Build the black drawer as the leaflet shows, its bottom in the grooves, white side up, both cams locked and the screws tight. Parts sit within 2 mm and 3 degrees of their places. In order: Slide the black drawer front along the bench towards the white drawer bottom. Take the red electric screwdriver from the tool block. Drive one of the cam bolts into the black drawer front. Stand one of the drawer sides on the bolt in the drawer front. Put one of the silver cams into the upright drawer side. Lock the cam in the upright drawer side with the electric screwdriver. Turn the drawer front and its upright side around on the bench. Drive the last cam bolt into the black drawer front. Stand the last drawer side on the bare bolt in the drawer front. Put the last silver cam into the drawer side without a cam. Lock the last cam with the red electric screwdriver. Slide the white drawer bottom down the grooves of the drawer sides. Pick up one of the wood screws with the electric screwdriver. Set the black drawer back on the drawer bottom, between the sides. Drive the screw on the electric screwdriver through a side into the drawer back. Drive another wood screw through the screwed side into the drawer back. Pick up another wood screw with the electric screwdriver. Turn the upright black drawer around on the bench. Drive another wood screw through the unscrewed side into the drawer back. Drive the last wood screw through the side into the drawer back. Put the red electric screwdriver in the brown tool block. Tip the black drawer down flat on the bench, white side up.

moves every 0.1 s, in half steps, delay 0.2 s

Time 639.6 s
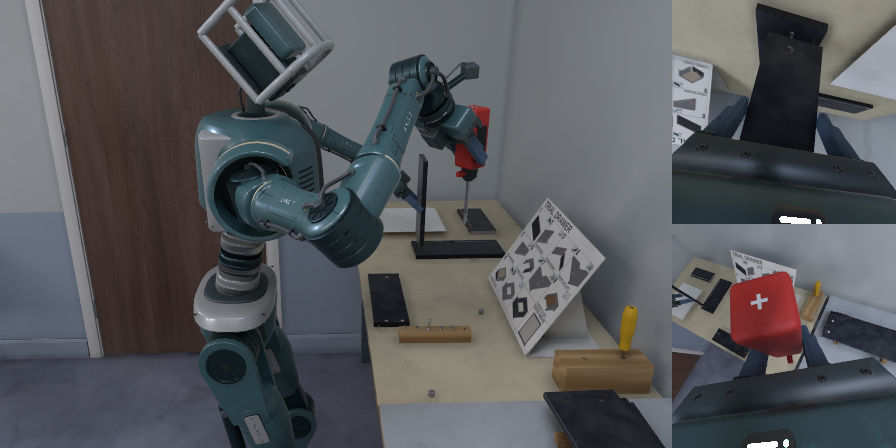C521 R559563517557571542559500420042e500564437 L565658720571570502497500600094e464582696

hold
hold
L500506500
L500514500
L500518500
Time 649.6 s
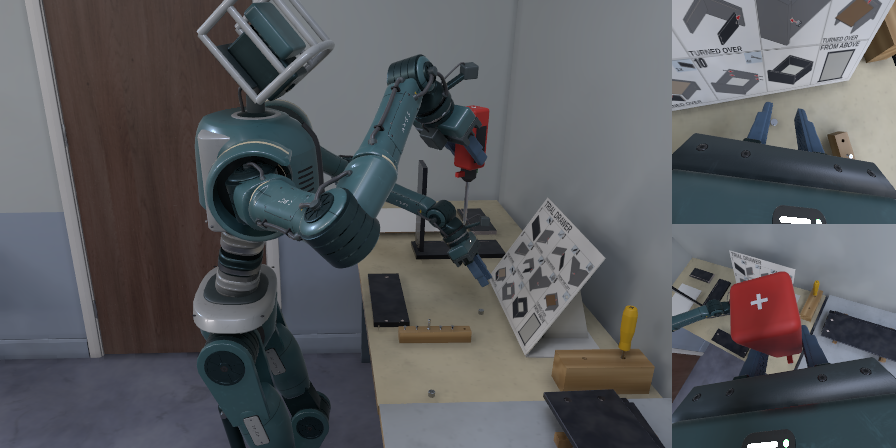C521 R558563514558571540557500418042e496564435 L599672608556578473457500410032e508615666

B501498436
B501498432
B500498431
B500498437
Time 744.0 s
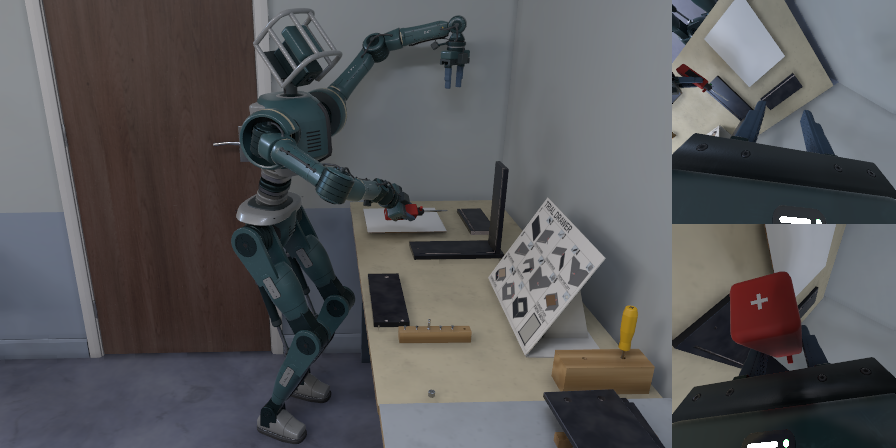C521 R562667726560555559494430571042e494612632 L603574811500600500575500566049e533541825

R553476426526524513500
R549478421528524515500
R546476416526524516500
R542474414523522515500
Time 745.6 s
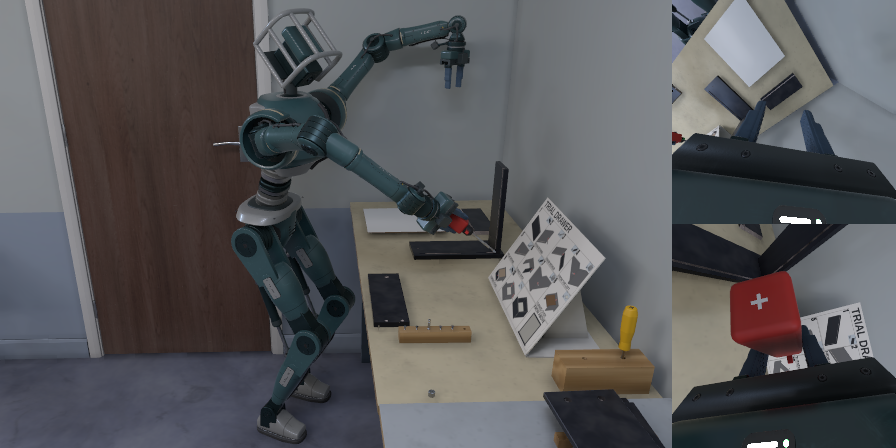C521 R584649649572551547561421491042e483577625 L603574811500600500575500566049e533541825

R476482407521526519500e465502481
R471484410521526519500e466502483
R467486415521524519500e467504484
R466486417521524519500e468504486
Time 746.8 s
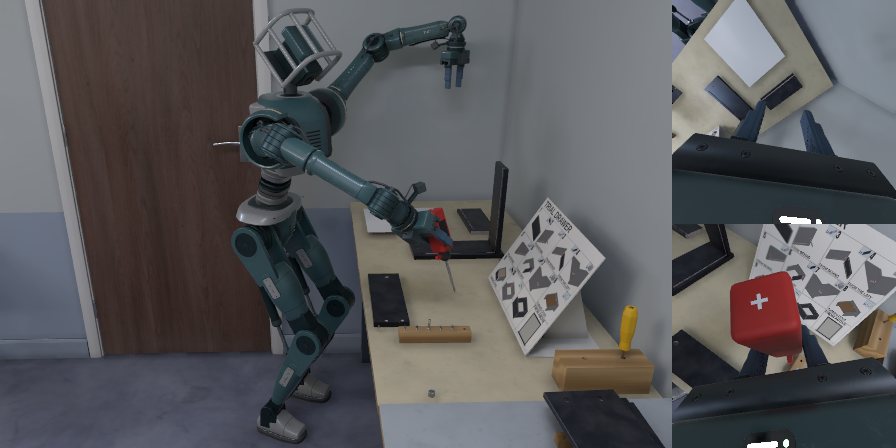C521 R560641596570563532561469427042e462580615 L603574811500600500575500566049e533541825

R443492440522528517500e467512491
R442492443522526517500e470516492
R440494447520526515500e470516492
R444496452518524515500e474514494
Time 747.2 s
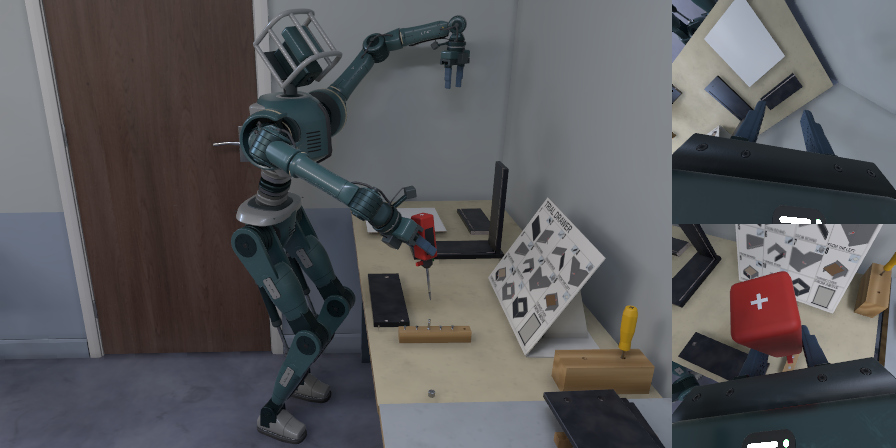C521 R548640583568568529548489413042e455582614 L603574811500600500575500566049e533541825

R464496469511516509500e485514493
R486496488505506504500e496506498
Re502502499
hold
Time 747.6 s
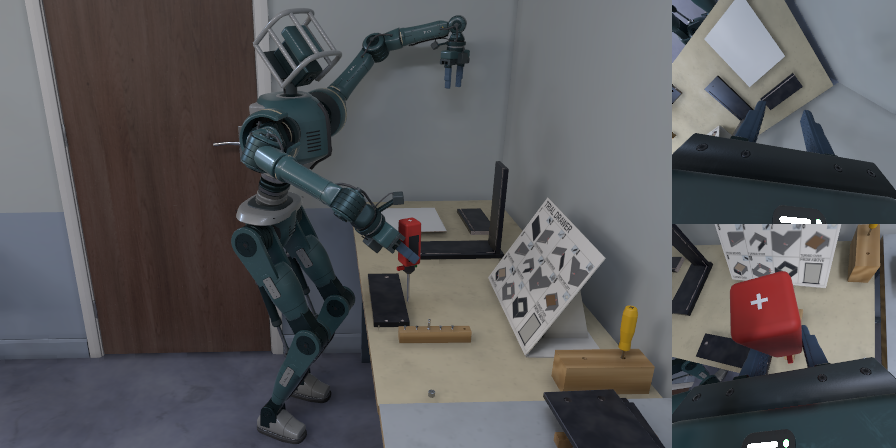C521 R540640576566570527537500407042e451585613 L603574811500600500575500566049e533541825

hold
hold
R527512508e520512501
R553524516e540524501
R565532520e551532503
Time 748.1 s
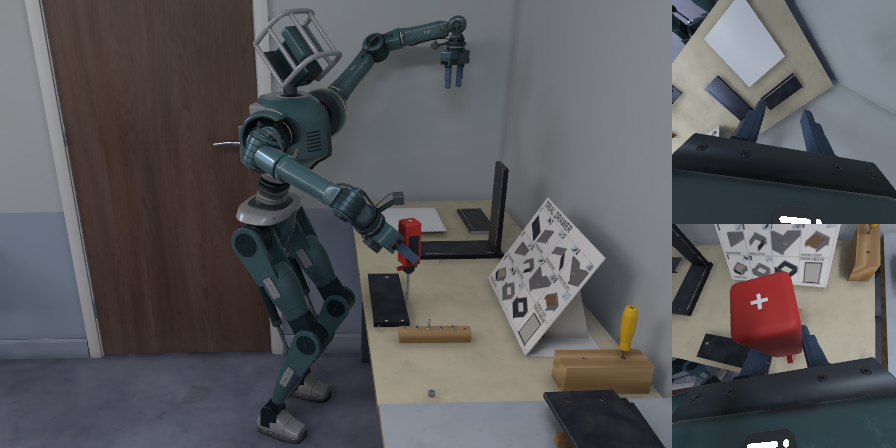C521 R540640576566570527537500407042e452586613 L603574811500600500575500566049e533541825

R559532517e548530505
R538534512e535526505
R519532506
R506522501
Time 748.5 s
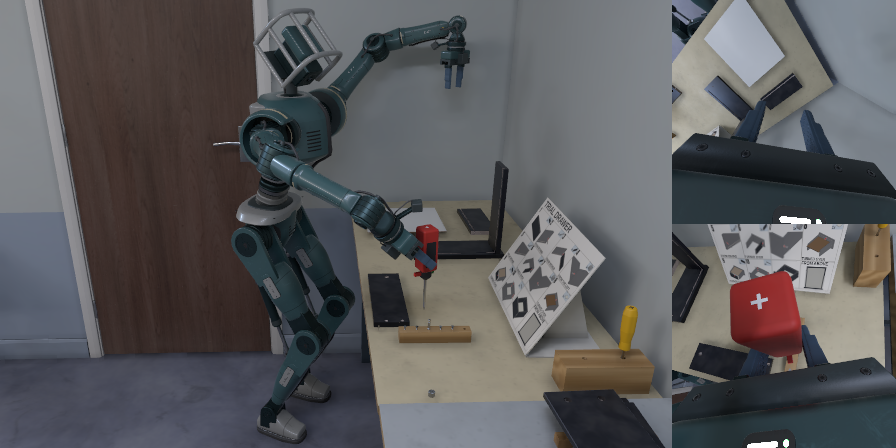C521 R553647580566570527538500407042e462592614 L603574811500600500575500566049e533541825

R503510500
hold
hold
hold
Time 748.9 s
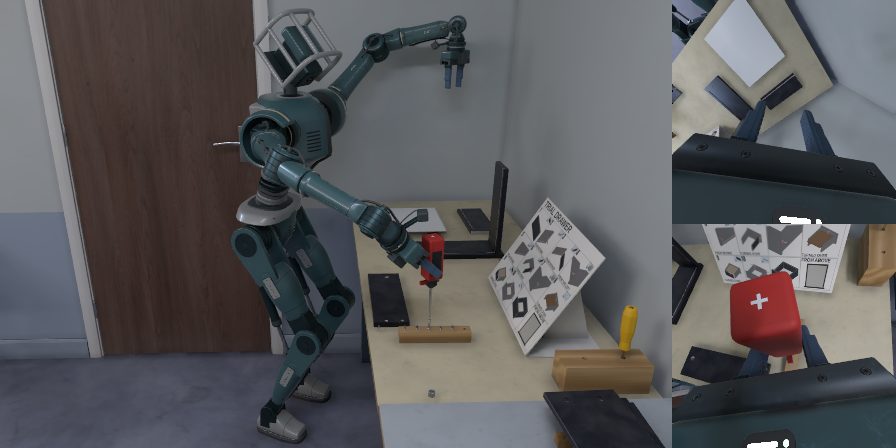C521 R555652581566570527537500407042e464594615 L603574811500600500575500566049e533541825

hold
hold
R497496500
hold
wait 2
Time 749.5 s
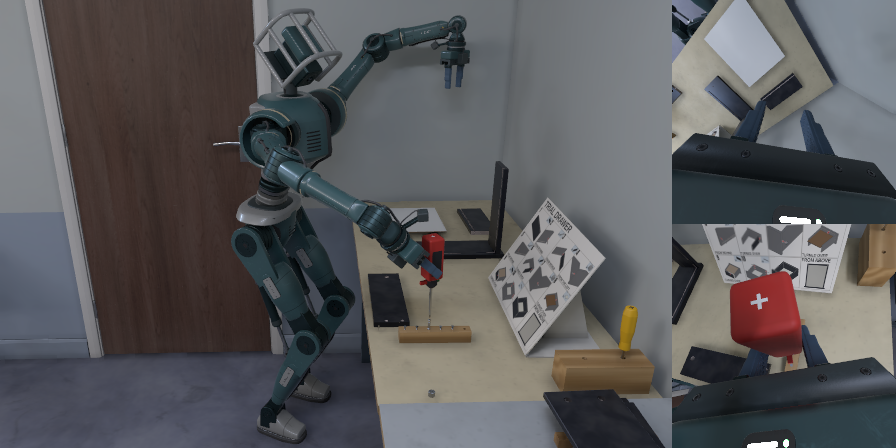C521 R554651581566570527537500407042e464594614 L603574811500600500575500566049e533541825

R500504500
R501510502
R501512502
R500508500
R497510500
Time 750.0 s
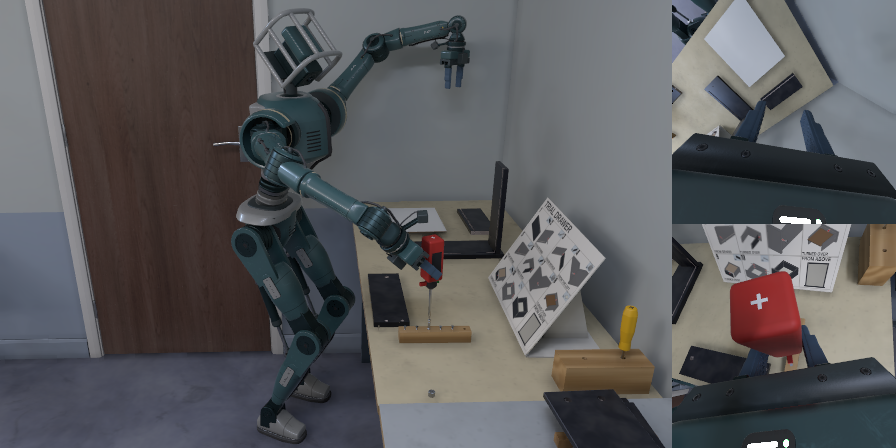C521 R555653581566570527537500407042e464595615 L603574811500600500575500566049e533541825

R498512501
hold
hold
R499510498
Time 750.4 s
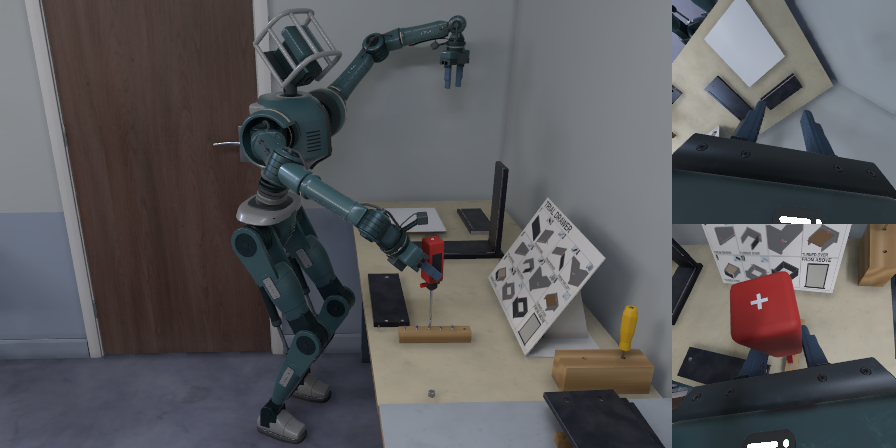C521 R555653581567569527537500407042e464595615 L602574812500600500575500566049e533541825

hold
hold
hold
hold
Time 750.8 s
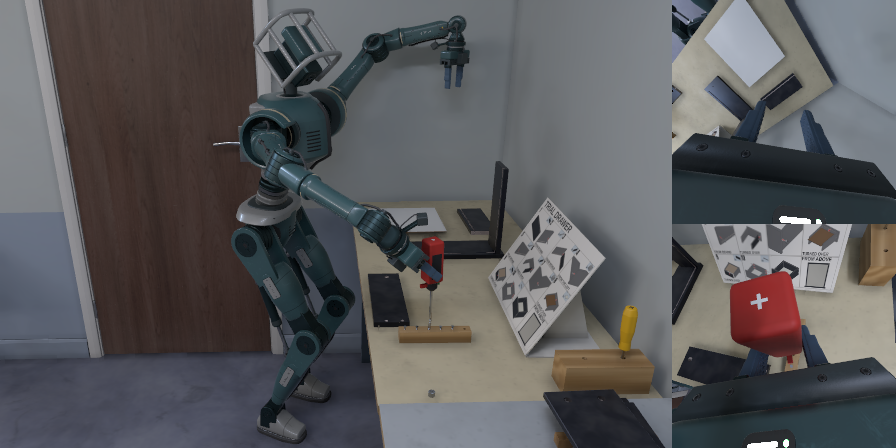C521 R555654581567569527537500407042e464595615 L603574812500600500575500566049e533541825

hold
hold
hold
hold
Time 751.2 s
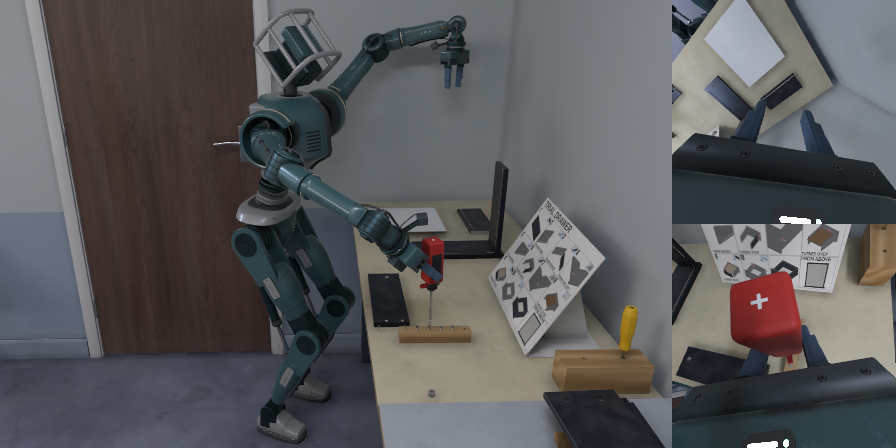C521 R555654581567569526537499407042e464595615 L603574811500600500575500566049e533541825

hold
hold
hold
hold
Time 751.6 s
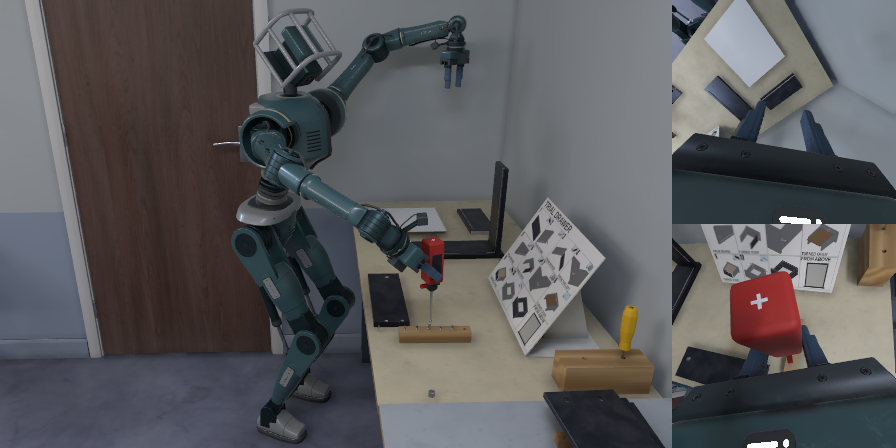C521 R555654581567569526537499407042e464595615 L603574811500600500575500566049e533541825

hold
hold
hold
hold
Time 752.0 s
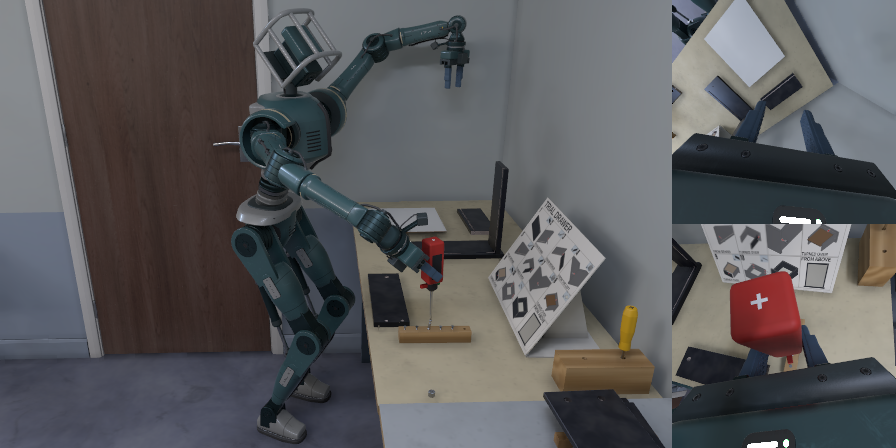C521 R555654581567569527537499407042e464595615 L603574811500600500575500566049e533541825

hold
hold
hold
hold
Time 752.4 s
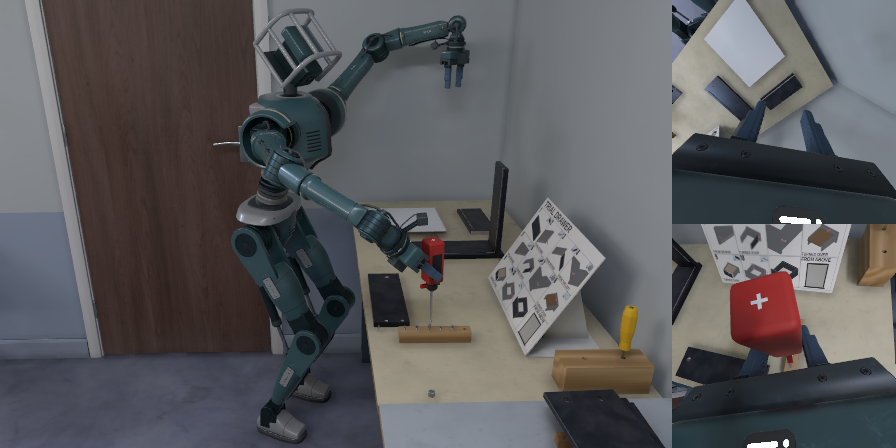C521 R555654581567569526537499407042e464595615 L603574811500600500575500566049e533541825

hold
hold
hold
hold
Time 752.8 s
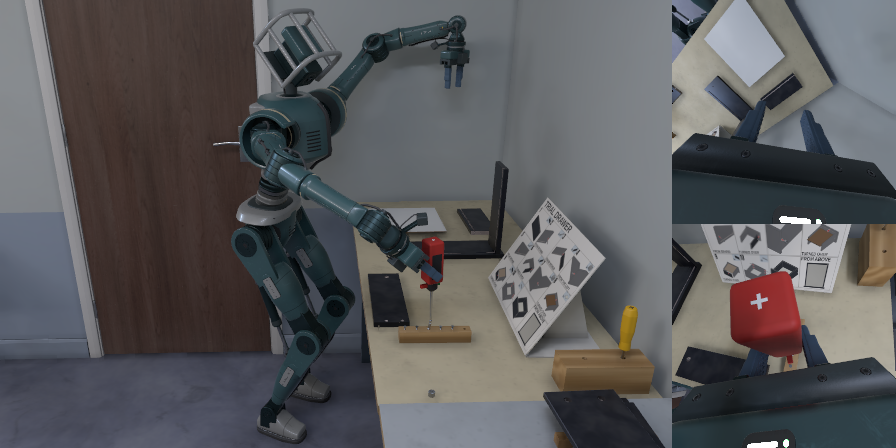C521 R555654581567569526537499407042e464595615 L603574811500600500575500566049e533541825

hold
hold
hold
hold
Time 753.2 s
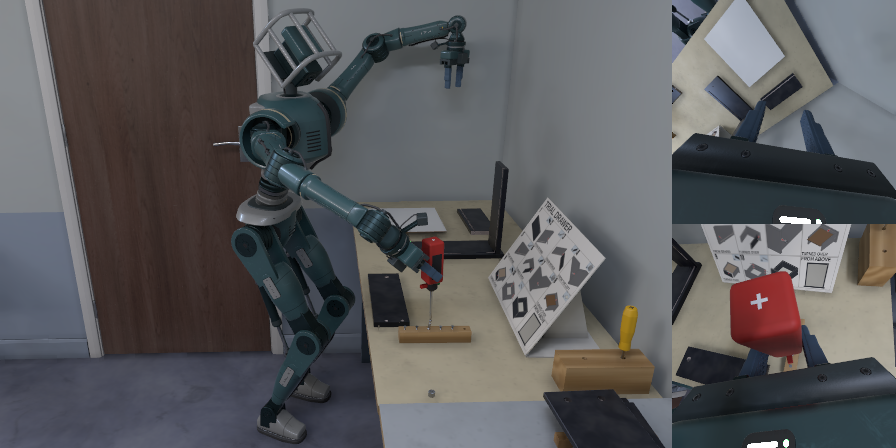C521 R555654581567569527537499407042e464595615 L603574811500600500575500566049e533541825

hold
hold
hold
hold
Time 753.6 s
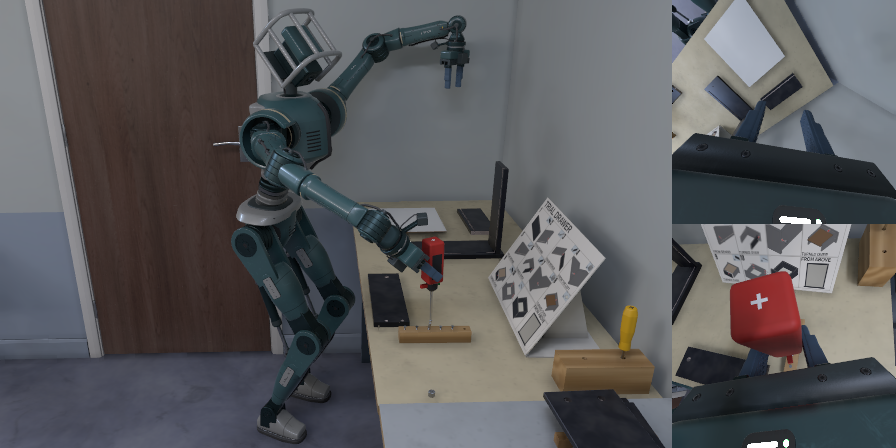C521 R555654581567569526537499407042e464595615 L603574811500600500575500566049e533541825

hold
hold
hold
hold
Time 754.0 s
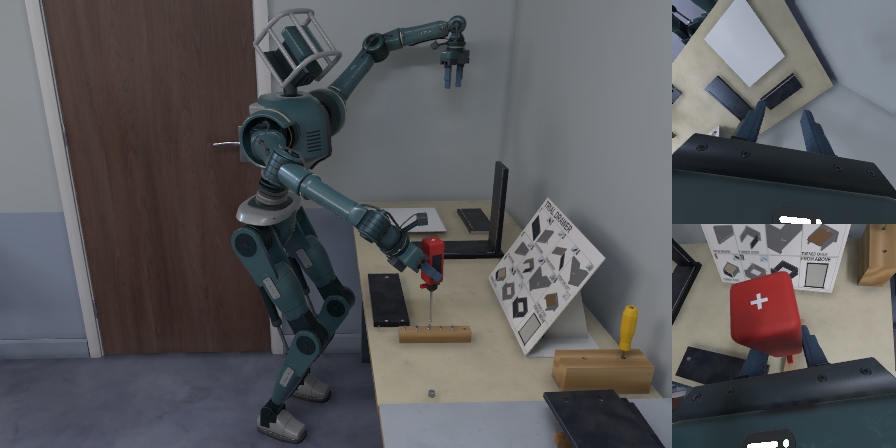C521 R555654581567569526537499407042e464595615 L603574811500600500575500566049e533541825

hold
hold
hold
hold
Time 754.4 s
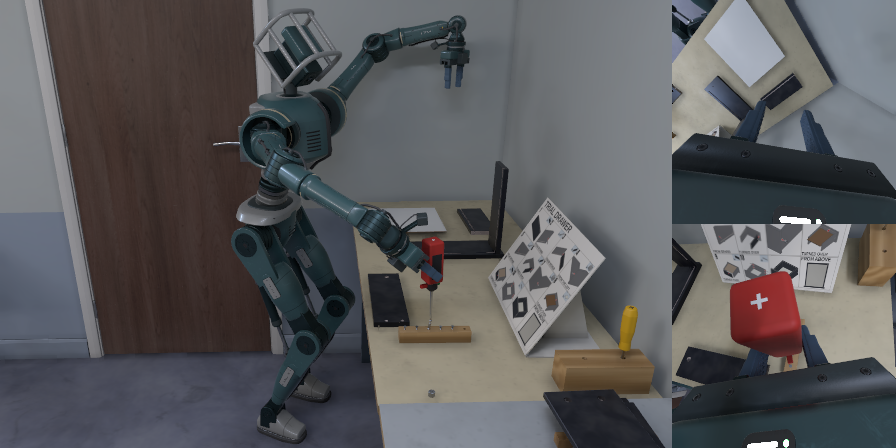C521 R555654581567569526537499407042e464595615 L603574811500600500575500566049e533541825

hold
hold
hold
hold
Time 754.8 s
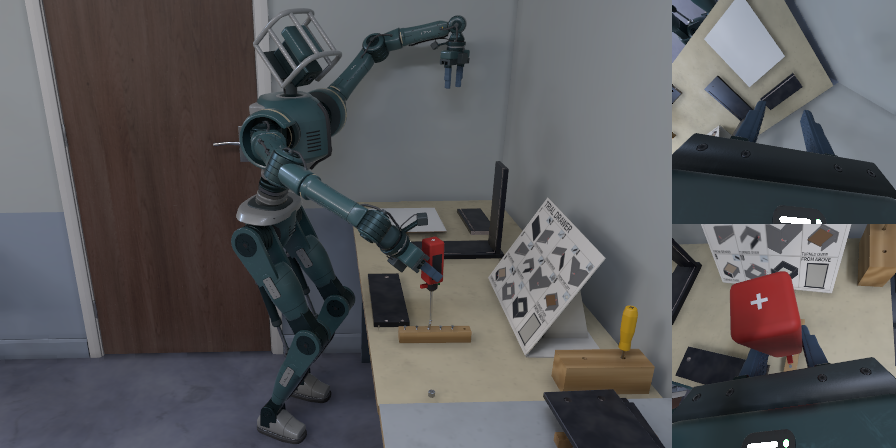C521 R555654581567569526537499407042e464595615 L603574811500600500575500566049e533541825

hold
hold
hold
R497506502
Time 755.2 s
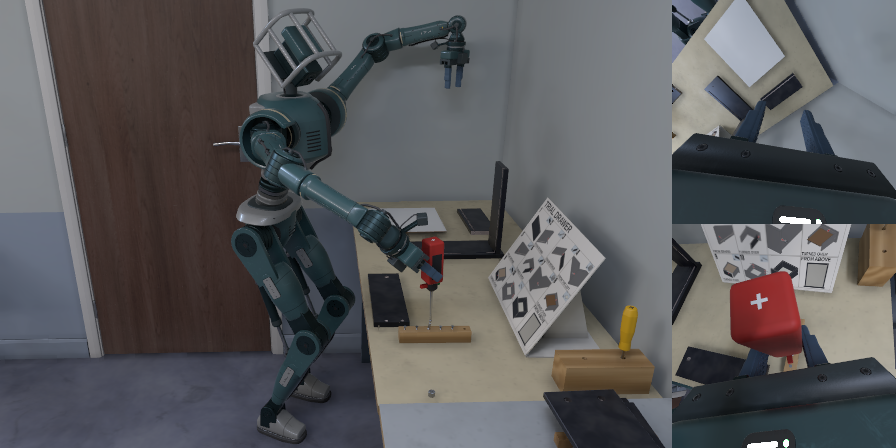C521 R555654581567569526537499407042e464595615 L603574811500600500575500566049e533541825

R494502502
R492502503
R492502503
R495506503
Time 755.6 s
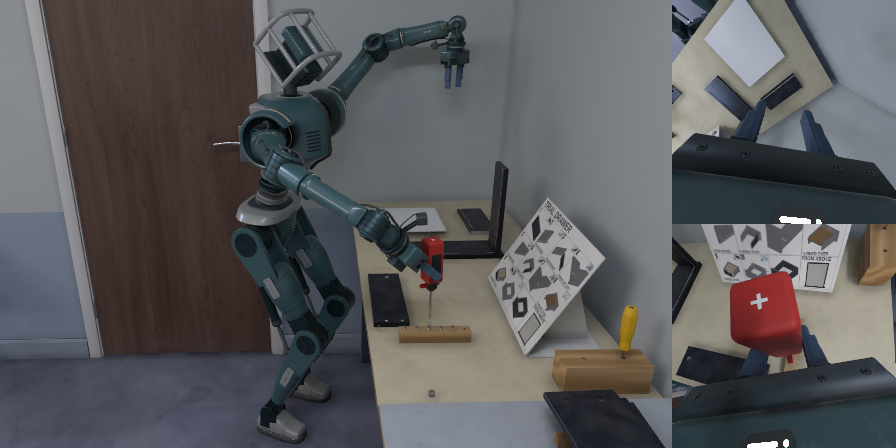C521 R554654581567570527537500407042e463595614 L603574811500600500575500566049e533541825

R497508500
hold
hold
hold
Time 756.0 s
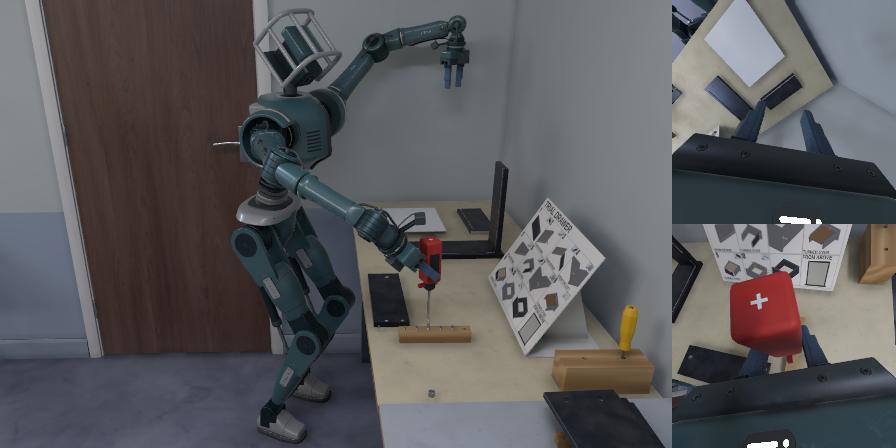C521 R553654581567569527537499407042e462595614 L603574812500600500575500566049e533541825

hold
hold
hold
hold
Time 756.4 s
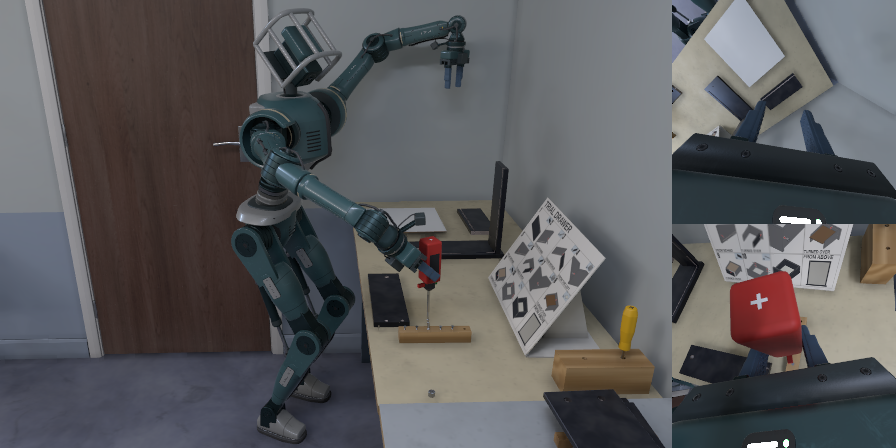C521 R553654582567569527538500407042e463595614 L603574812500600500575500566049e533541825

hold
hold
hold
hold
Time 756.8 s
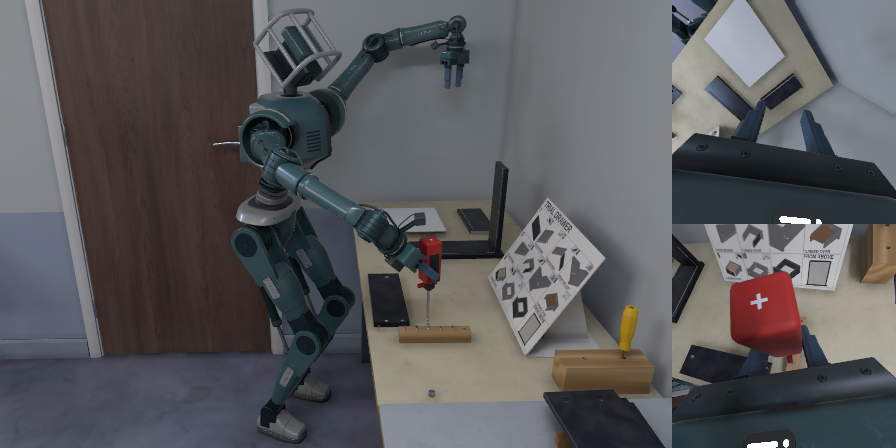C521 R553654582567569528538501407042e463595614 L603574812500600500575500566049e533541825

hold
hold
hold
hold
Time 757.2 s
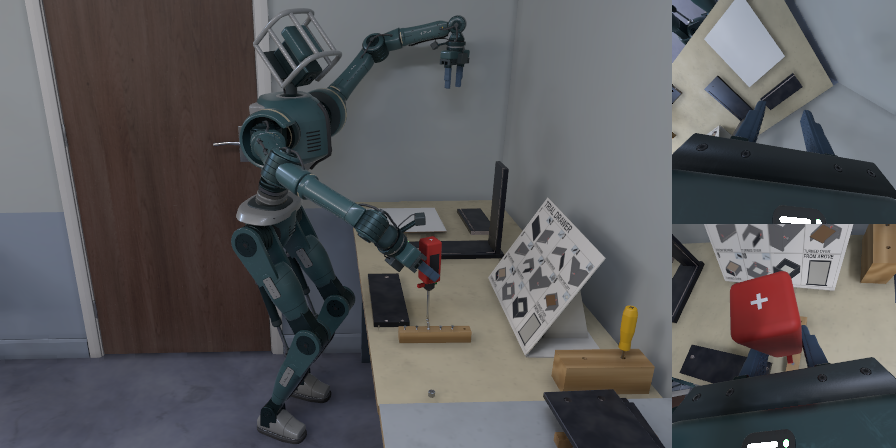C521 R553654582567569528538501407042e463595614 L603574812500600500575500566049e533541825

hold
hold
hold
hold
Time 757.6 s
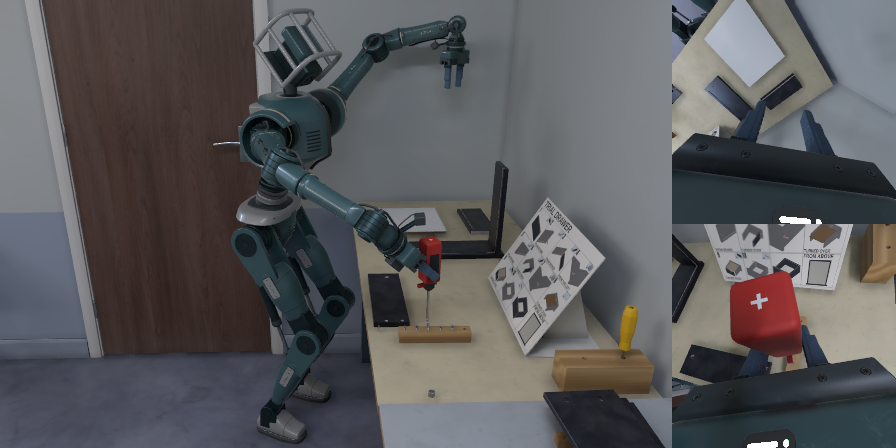C521 R553654582566569527538501407042e463595614 L603574812500600500575500566049e533541825

hold
hold
hold
hold
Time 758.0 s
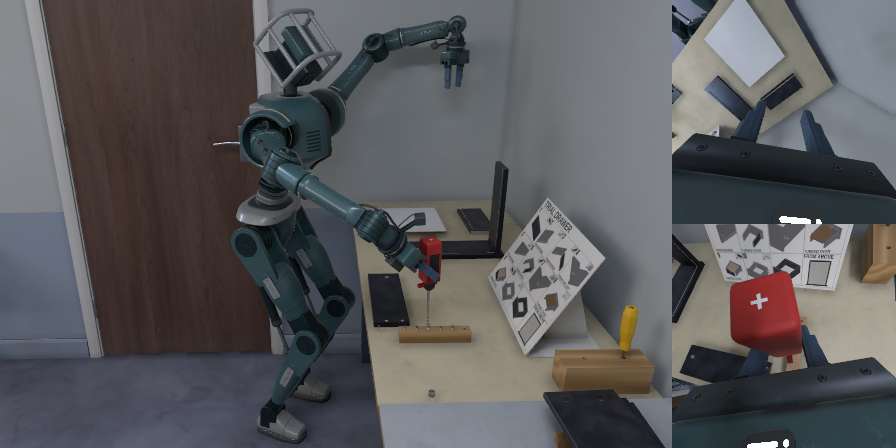C521 R553654582567569528538501407042e463595614 L603574812500600500575500566049e533541825

hold
hold
hold
hold
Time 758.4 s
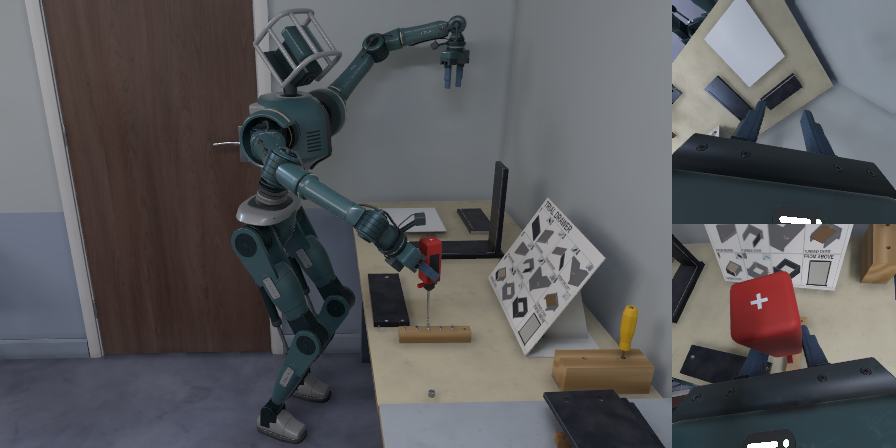C521 R553654582567569528538501407042e463595614 L603574812500600500575500566049e533541825

hold
hold
hold
hold
